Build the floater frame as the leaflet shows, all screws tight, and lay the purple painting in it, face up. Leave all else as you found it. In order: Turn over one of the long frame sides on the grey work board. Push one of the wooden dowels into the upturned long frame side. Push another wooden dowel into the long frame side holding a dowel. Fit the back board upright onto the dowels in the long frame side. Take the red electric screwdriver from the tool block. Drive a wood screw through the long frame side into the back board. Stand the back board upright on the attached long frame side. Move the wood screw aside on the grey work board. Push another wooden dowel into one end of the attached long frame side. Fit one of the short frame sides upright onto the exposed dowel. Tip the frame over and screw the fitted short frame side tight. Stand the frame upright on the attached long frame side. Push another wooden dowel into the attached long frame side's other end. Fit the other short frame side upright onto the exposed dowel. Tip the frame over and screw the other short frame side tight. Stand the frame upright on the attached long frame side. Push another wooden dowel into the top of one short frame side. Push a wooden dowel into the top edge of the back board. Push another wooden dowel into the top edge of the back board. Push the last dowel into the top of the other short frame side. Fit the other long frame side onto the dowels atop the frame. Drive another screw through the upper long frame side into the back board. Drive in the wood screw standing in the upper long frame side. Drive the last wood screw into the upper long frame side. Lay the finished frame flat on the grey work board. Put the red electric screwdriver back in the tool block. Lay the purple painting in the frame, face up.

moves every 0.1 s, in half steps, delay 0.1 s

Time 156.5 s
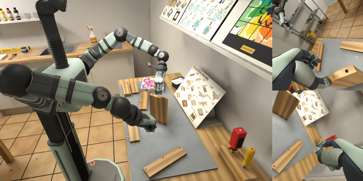C531 R500622373500600500589500546000t528565580i524589604m505534554r492532550e413545352 L525632467500600500531500595045t513489605i518432605m504432605r490432602e472558519

L510518506498538501500
L503522505500534500500
L499520503500528500500
L498516501500520500500
L496508500
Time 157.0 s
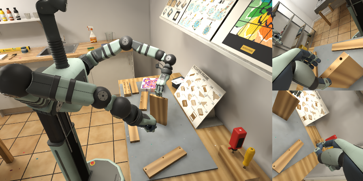C531 R500622373500600500589500546000t528565580i524589604m505534554r492532550e413545352 L527637468499600500558500582045t513489605i518432605m504432605r490432602e478571514

hold
hold
hold
L491506505499498498500
L484514509
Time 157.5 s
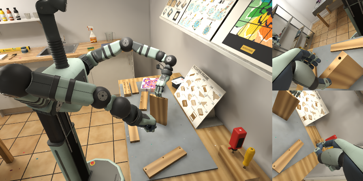C531 R500622373500600500589500546000t528565580i524589604m505534554r492532550e413545352 L527637468500600500559500580045t513489605i518432605m504432605r490432602e479572513

L481526510500496500500
L481538510500496500500
L488548507
L495554503t500498500i500502500m500501500r500502500
L497550499t500495500i500505500m500505500r500505500
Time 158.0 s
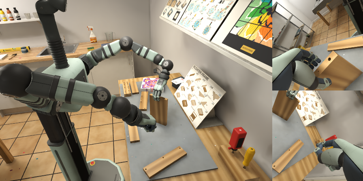C531 R500622373500600500589500546000t528565580i524589604m505534554r492532550e413545352 L524647470500600500557500582045t513489605i518432605m504432605r490432602e479571514

L496538502i500505500
L496520502t500495500i500505500m500504500r500505500
Lt500495500i500505500m500504500r500505500
Li500505500m500504500r500505500
Lt500496500i500505500m500504500r500505500
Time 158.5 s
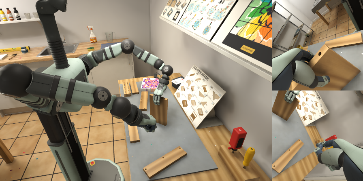C531 R500622373500600500589500546000t528565580i524589604m505534554r492532550e413545352 L524654470500600500557500582031t513483605i517439605m504438605r490439602e480576513

Lt500495500i500505500m500504500r500505500
Lt500495500i500505500m500504501r500505500
Lt500495500i500505500m500504501r500505500
Lt500495500i500505500m500505500r500505500
Lt500495500i500505500m500506500r500505500
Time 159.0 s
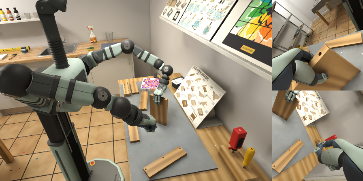C531 R500622373500600500589500546000t528565580i524589604m505534554r492532550e413545352 L524654470500600500557500582018t513476605i517447605m504444606r490446602e480576513

Lt500499500i500501500m500506500r500505500
Lm500505500r500500499
Lt500493498i500503499m500501499r500502499
Lt501486496i500507498m500501498
Lt501482495i500509497m500503498r500501500
L496494502t501482494i500509497m500504498r500502499
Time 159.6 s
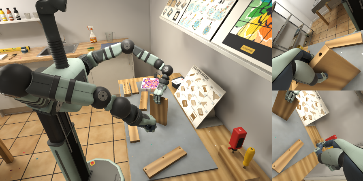C531 R500622373500600500589500546000t528565580i524589604m505534554r492532550e413545352 L524654470500600500558500582014t513475605i518449605m504448605r489449602e480576513

L496482502t501483495
L496472502i499510497
L496468502
L496474502
L496484502
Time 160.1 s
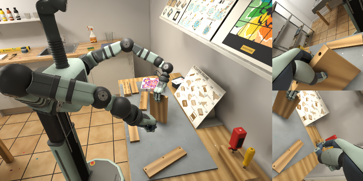C531 R500622373500600500589500546000t528565580i524589604m505534554r492532550e413545352 L524649470500600500557500582013t513474605i518449606m503448605r489449602e479573513

hold
hold
hold
L496468502
L496434502
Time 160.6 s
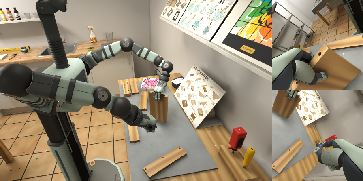C531 R500622373500600500589500546000t528565580i524589604m505534554r492532550e413545352 L524648470500600500557500582013t513474605i518449606m503448605r489449602e479573514

L497404499
L496394500
L496404502
L496426502
L498460501
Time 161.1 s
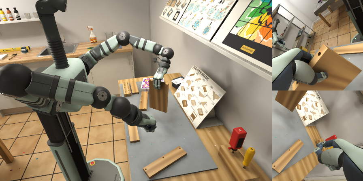C531 R500622373500600500589500546000t528565580i524589604m505534554r492532550e413545352 L524625470500600500557500582013t513474605i518449606m503448605r489449602e475564516

hold
hold
hold
hold
hold
B499502504
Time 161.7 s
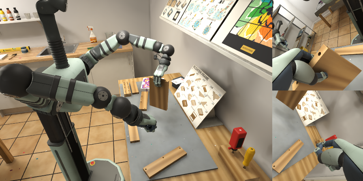C531 R500622373500600500589500546000t528565580i524589604m505534554r492532550e413545352 L524622470500600500557500582013t513474605i518449606m503448605r489449602e475563517

B497510514
B494520530
B491530545
B489538558
B486544567
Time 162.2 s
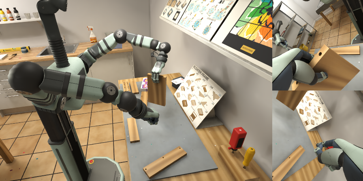C531 R505622388500600501585499553000t528565580i524589604m505534554r492532550e420544362 L521622486500600500551500586013t513474605i518449606m503448605r489449602e468563531

Li499511496r500501500 B485547572
B484547573
B485545570
B487540562
B489534552
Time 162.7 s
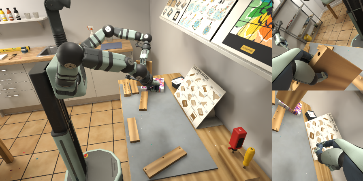C531 R512622447500600500569500572000t528565580i524589604m505534554r492532550e436545398 L503622546500600499528501596013t513474605i517449606m503448605r489449602e441562574

B492526539
B496515523
hold
hold
hold
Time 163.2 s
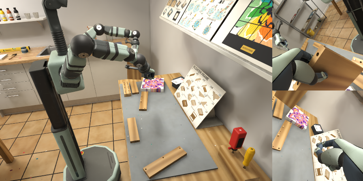C531 R509621475500600500559500580000t528565580i524589604m505534554r492532550e441545417 L488622573500600499516501599013t513474605i517449606m503449605r489449602e424563591

hold
L490496507
Lt500484495
hold
hold
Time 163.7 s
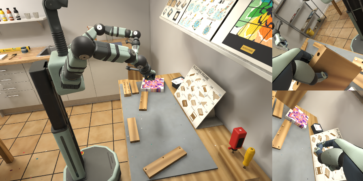C531 R510622473500600500560500580000t528565580i524589604m505534554r492532550e441545416 L489622571500600500516500599013t513474605i517449606m503449605r489449602e424562591

hold
hold
L498500492500490500500
L499504485500480500500
L501508477502472499500
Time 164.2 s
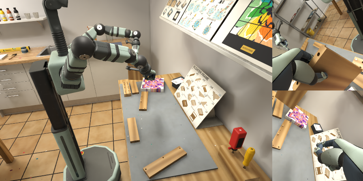C531 R510622473500600500560500580000t528565580i524589604m505534554r492532550e441545416 L490622570500600500514500599013t513474605i517449606m503449605r489449602e424562591

L503512471502466499500
L504512470501464497500
L504510470499464498500
L505510472500464500500
L505512472500462500500
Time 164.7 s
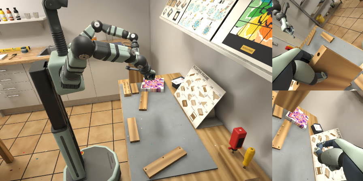C531 R510622473500600500560500580000t528565580i524589604m505534554r492532550e441545416 L491626563501600500484500599013t513474605i517449606m503449605r489449602e421556589

L504512473501464497500
L503512471501464497500
L504510470502464499500
L504510470500464500500
L504510470502464499500
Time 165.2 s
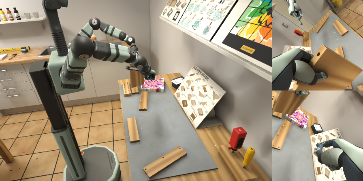C531 R510622473500600500560500580000t528565580i524589604m505534554r492532550e441545416 L493630556501600501452500588013t513474605i517449606m503449605r489449602e419551585

L504512470502464499500
L504512470501464497500
L505510472499464498500
L505512472500464500500
L504512470502464499500
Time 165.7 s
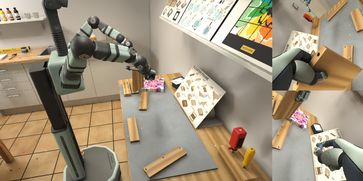C531 R510622473500600500560500580000t528565580i524589604m505534554r492532550e441545416 L495634548501600501426500568013t513474605i517449606m503449605r489449602e419547580

L504512470502464499500
L504510470501464497500
L505510472501464497500
L505510472502464499500
L505512472500462500500
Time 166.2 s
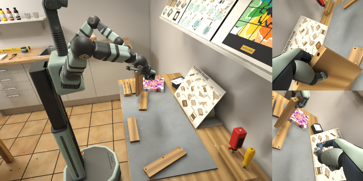C531 R510622473500600500560500580000t528565580i524589604m505534554r492532550e441545416 L498638540501600502408500540013t513474605i517449606m503449605r489449602e421546570

L506510474500464500500e519510460
L504510478502470499500
L501506486502478499500
L499502494500488500500t499484495i500512496m500503499
hold
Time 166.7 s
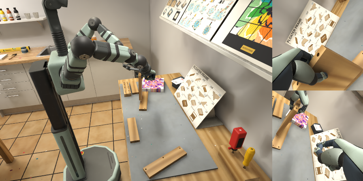C531 R510622473500600500560500580000t528565580i524589604m505534554r492532550e441545416 L499641533500600503401500513013t513474605i517449606m503449605r489449602e425547560

hold
hold
hold
hold
hold
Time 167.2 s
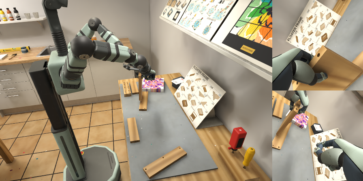C531 R510622473500600500560500580000t528565580i524589604m505534554r492532550e441545416 L499641533500600503401500511013t512475605i517449606m503448605r489448602e425547559

hold
hold
L497500495505500497500
L501502488511502494500
L501500488
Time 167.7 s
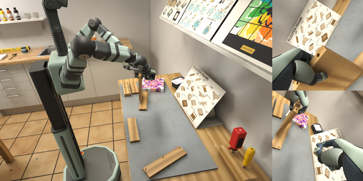C531 R510622473500600500560500580000t528565580i524589604m505534554r492532550e441545416 L500642532501600505401501511013t512475605i517449606m503448605r489448602e425547558

hold
L496496500t501484495
hold
hold
L496500502
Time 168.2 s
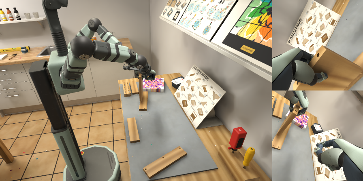C531 R510622473500600500560500580000t528565580i524589604m505534554r492532550e441545416 L500642531502600507401502512013t512475605i517449606m503448605r489448602e426548556

L496504500502500499500
L495506498
L496506500502500499500
hold
hold
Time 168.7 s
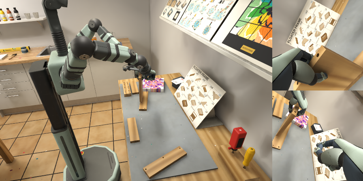C531 R510622473500600500560500580000t528565580i524589604m505534554r492532550e441545416 L500644531503600508401502512013t512475605i517449606m503448605r489448602e426548555

hold
L496498500
L496500500
L496504500
L496506502
